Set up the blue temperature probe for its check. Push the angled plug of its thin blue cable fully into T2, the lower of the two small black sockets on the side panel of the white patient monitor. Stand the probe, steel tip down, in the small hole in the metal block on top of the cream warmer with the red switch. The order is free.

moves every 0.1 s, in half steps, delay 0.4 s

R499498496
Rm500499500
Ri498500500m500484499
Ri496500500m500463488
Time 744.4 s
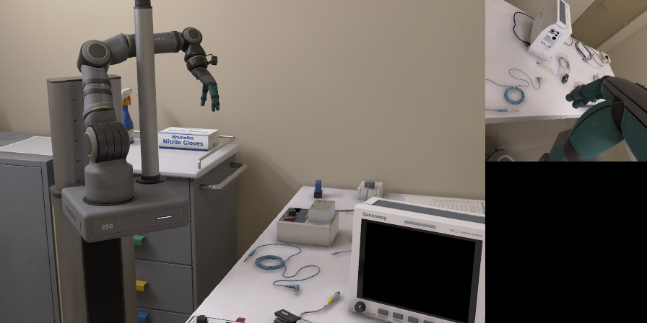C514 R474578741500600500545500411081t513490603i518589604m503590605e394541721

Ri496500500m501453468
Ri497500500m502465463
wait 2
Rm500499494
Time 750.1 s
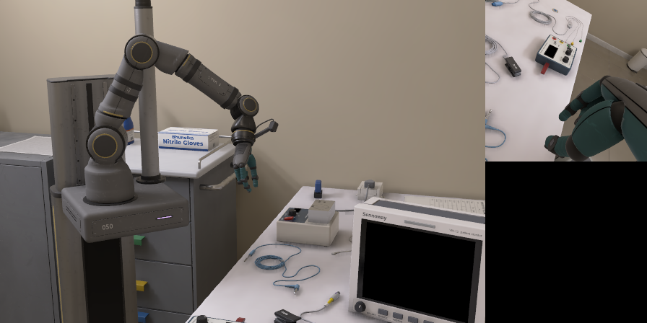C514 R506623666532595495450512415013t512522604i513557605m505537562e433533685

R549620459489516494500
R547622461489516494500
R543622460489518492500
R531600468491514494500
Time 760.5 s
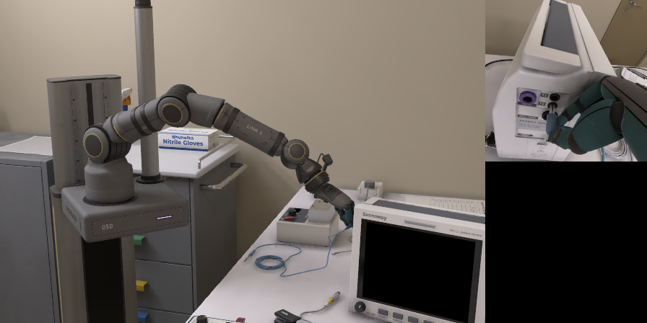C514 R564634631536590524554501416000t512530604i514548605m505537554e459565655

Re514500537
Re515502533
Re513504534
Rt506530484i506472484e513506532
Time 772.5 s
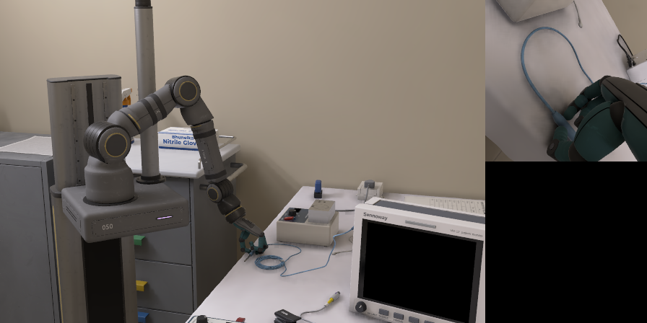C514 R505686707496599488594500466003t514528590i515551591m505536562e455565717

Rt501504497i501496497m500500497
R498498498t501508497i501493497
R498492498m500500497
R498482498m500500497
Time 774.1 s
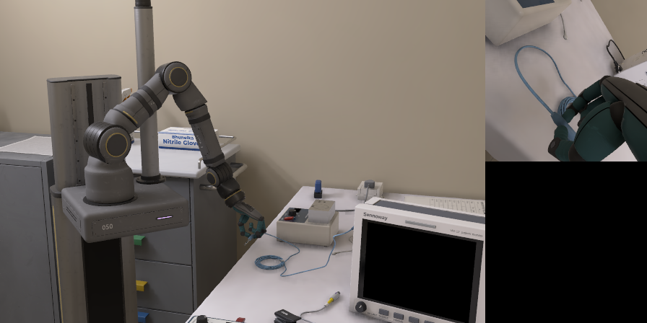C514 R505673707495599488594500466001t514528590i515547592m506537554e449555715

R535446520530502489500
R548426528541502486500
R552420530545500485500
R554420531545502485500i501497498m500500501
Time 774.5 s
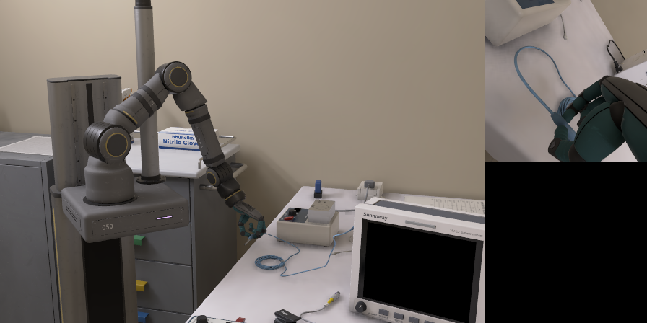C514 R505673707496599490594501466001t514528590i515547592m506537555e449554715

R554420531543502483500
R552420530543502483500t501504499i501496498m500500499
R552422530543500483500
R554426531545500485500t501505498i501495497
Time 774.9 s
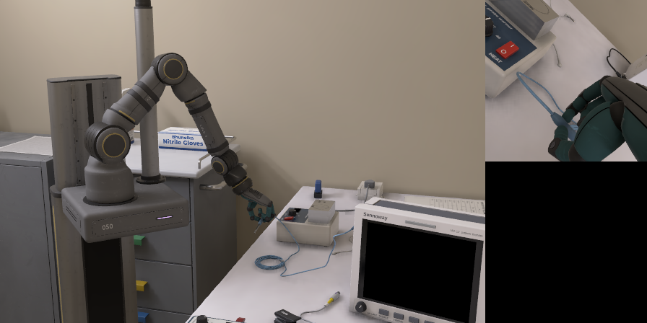C514 R514661713504599513594501466001t514528590i515547592m506537555e448547706

R557432533545500485500t501506498i501494497m500501499
R557444533545500485500t501506497i501494496
R556456533545502485500m500500499
R552466532545502483500t501507497i501493496m500500499
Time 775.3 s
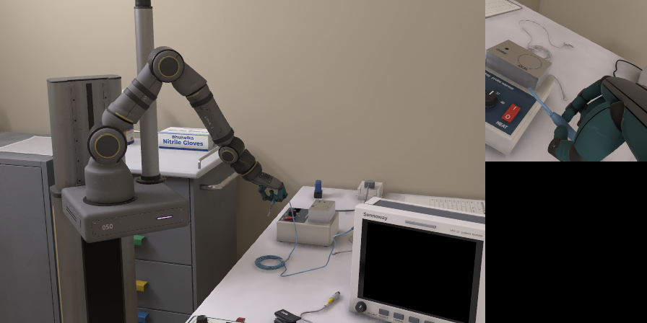C514 R523647720513592538594501465001t515529590i516547591m506537554e448542692

R550476532545502483500i501493497
R550482530545500483500
R552488530545500483500
R552492532545502483500
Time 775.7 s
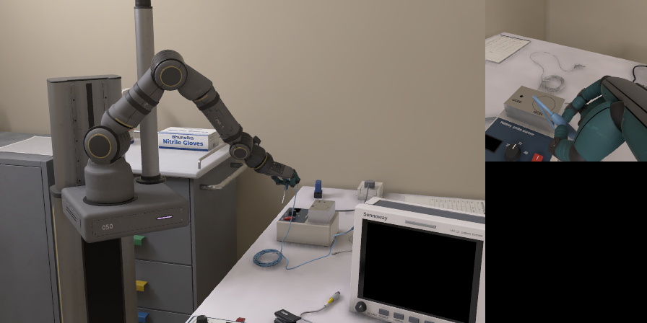C514 R534637727521577561594502465000t515529590i516546591m506538553e451545678

R551494534545502485500
R551496536545502485500
R553498535545500485500
R551502536543500483500
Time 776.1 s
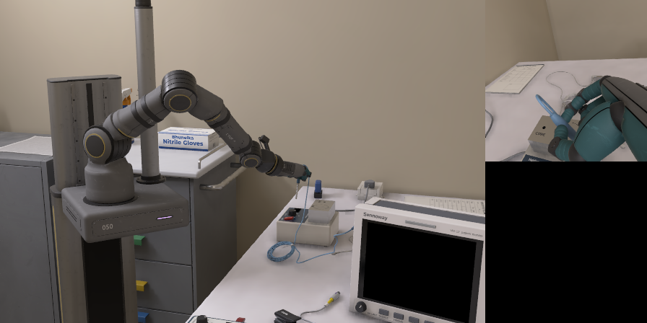C514 R543633734528555579594503465000t515529590i516546592m506538553e459557665

R550508532541502484500
R542516531528502490500
R536520528
R532524527
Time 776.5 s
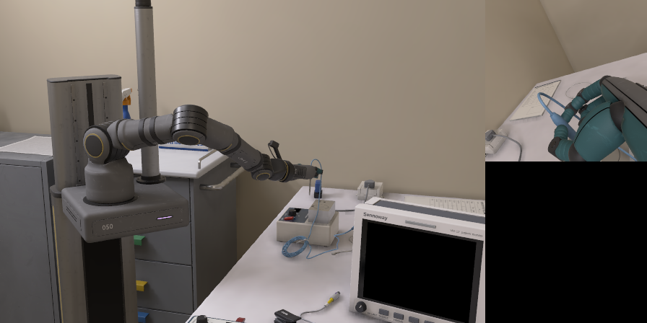C514 R552631740532533589594504465000t515529590i516546592m506538553e466577657

R529524523
R520520515
hold
hold
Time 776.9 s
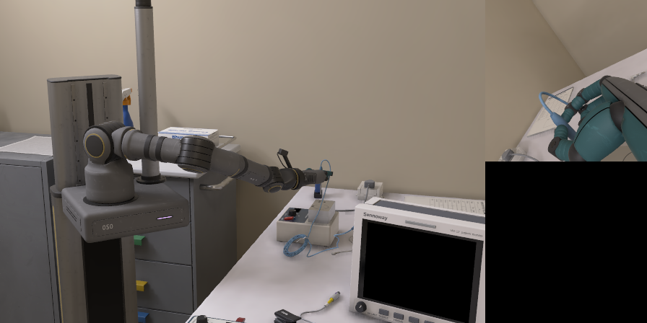C514 R561633746534513593594504465000t515529590i516546592m506538553e468597660

hold
hold
hold
R498502498502500498500
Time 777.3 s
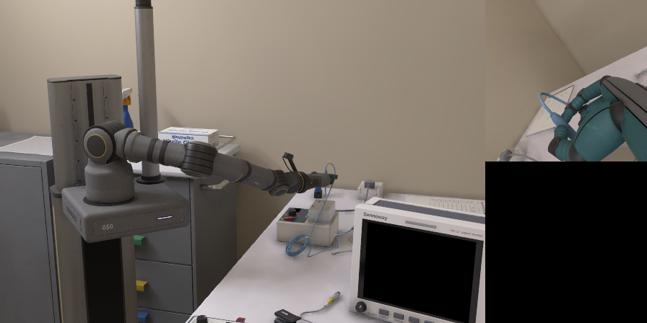C514 R564636749534513593594505465000t515529590i516546592m506538553e470602665

R498508498504500499500
R496512497506500501500
R496512497506500501500
R496512497
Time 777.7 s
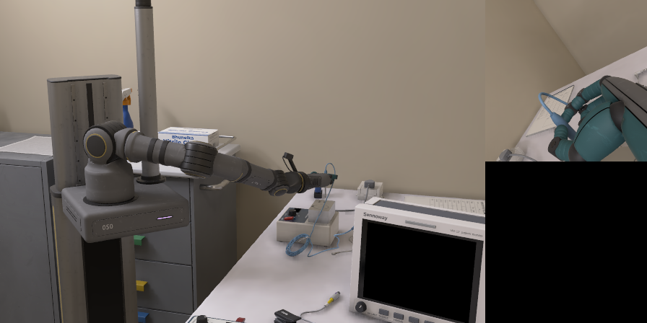C514 R564636749534513593594504465000t515529590i516546592m506538553e470602665

R498512498
R498516498
R498518500
R498526500
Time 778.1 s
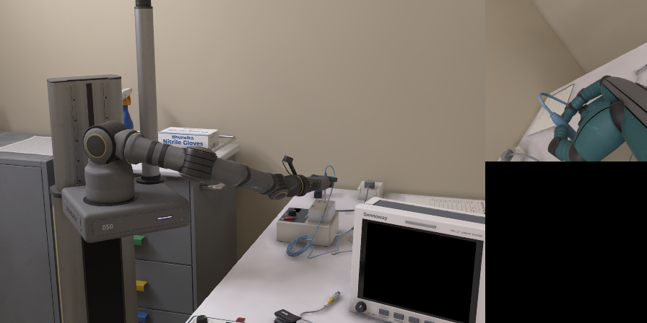C514 R564639749534510593594506465000t515529590i516546592m506538553e469605665

R498530500
R500532498
R500530498
R498524498e500508512
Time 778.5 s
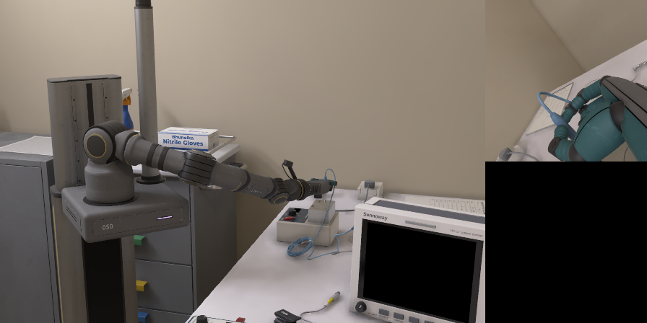C514 R564641749534510594594506465000t515529590i516546592m506538553e469608666

R498516500e502498511
R498508498
hold
hold
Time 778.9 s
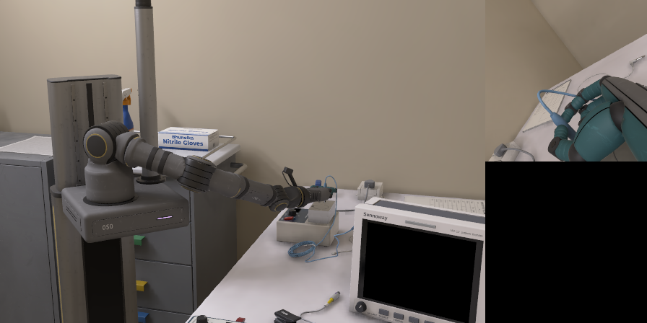C514 R564648749534510594594506465000t515529590i516546592m506538553e468612668

hold
hold
hold
Rt500504498i500498498m500499502
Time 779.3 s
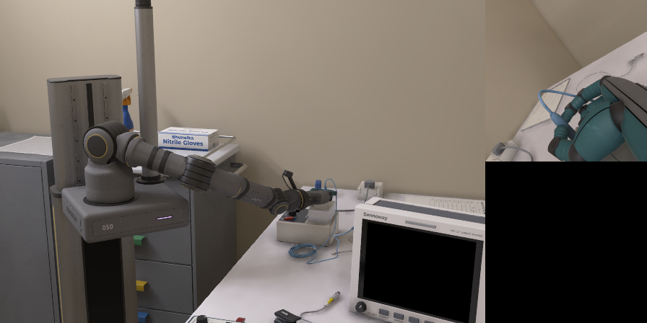C514 R564649749534510594594506465000t515529590i516546592m506538553e468612669

Rt500497500i499506500m500498506
Rt499492502i498511500m500499506
Rt499491501i498511500m500500505
Rt499494500m500500505
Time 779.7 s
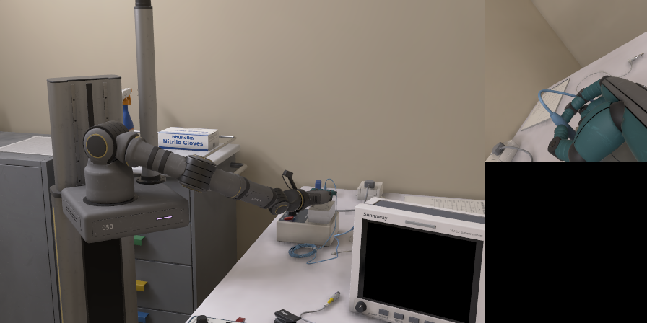C514 R564649749534510594594506465000t515529590i516546592m506538553e468612669

Rt500498499
hold
R499498496
R491498478i500499500
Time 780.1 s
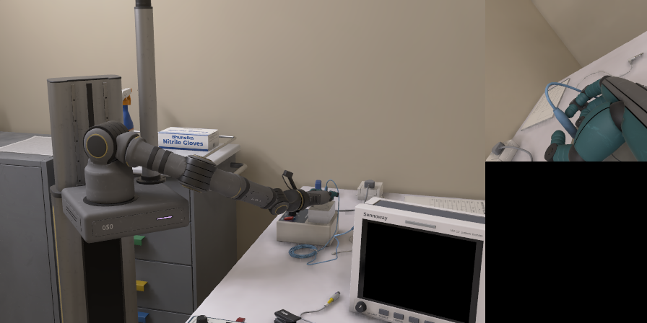C514 R564649749534510594594506465012t514522591i514557591m506536559e468612669

R484496459
R478494444
R478488444t500497500i500503500
R478472446t499492501i499508500
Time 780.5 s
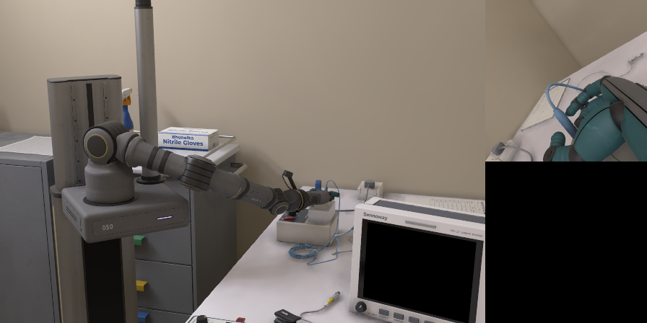C514 R564649749534510594594506465014t514521590i514559591m506536562e468612669

R480450450
R481428452t499495500
R484418459
R488438474
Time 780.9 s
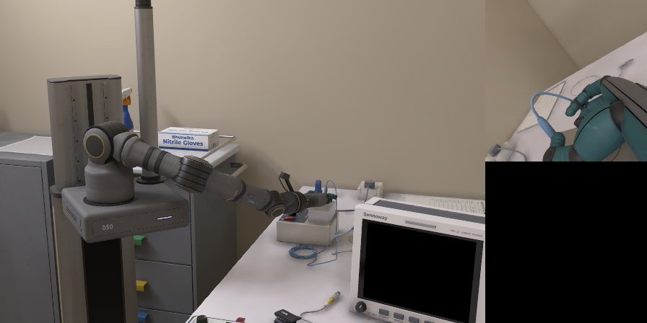C514 R561648740534510593594506465016t514519590i514559591m506536562e466611661

R494466489
hold
hold
hold
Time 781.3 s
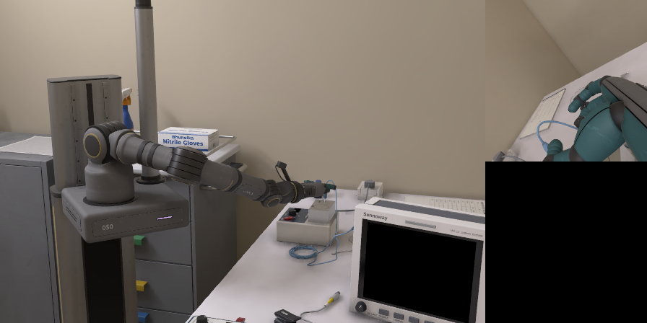C514 R558638733534510593594506465025t513513591i513566591m506536562e464602651

R498498498
hold
hold
hold
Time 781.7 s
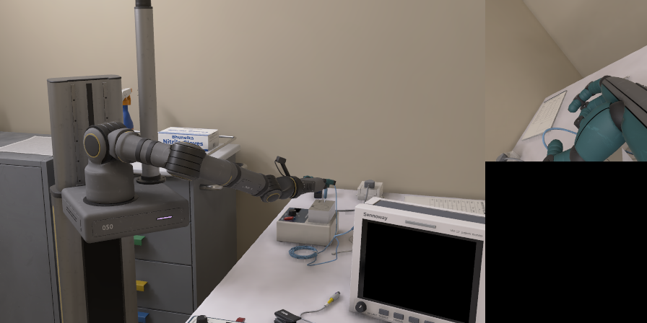C514 R558634731534510593594506465025t513513591i513566591m506536562e463599649

hold
hold
hold
hold
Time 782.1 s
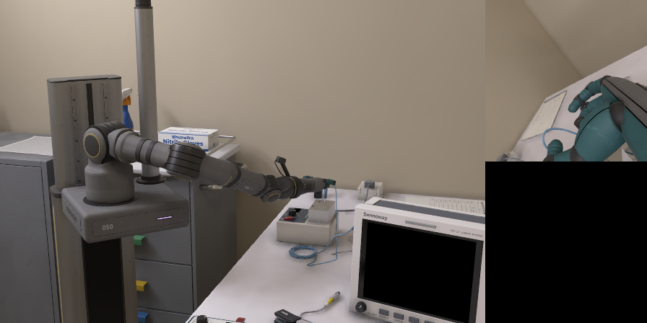C514 R558634731534510594594506465025t513513591i513566591m506536562e463599649

hold
hold
hold
hold
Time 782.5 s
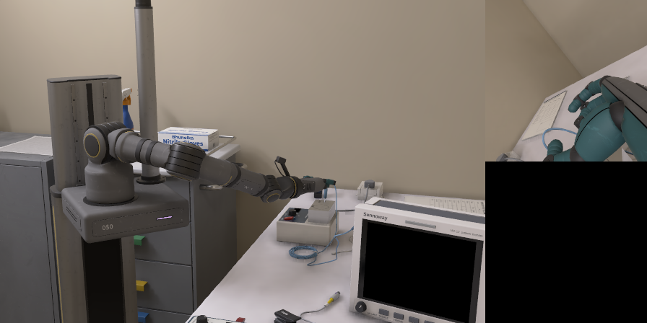C514 R558634731534510594594506465025t513513591i513566591m506536562e463599649

hold
hold
hold
hold
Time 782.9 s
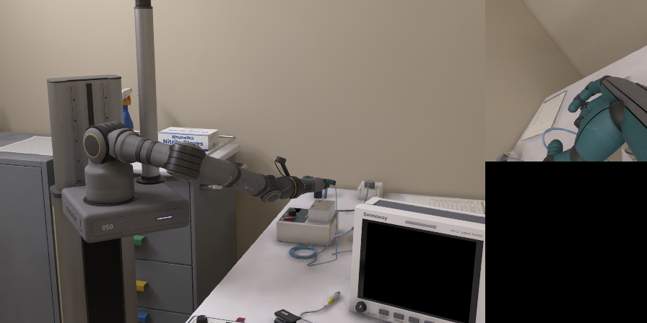C514 R558634731534510594594506465025t513513591i513566591m506536562e463599649

hold
hold
hold
hold
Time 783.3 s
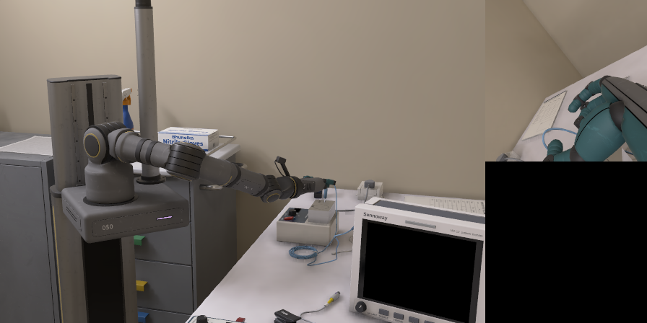C514 R558634731534510594594506465025t513513591i513566591m506536562e463599649

done
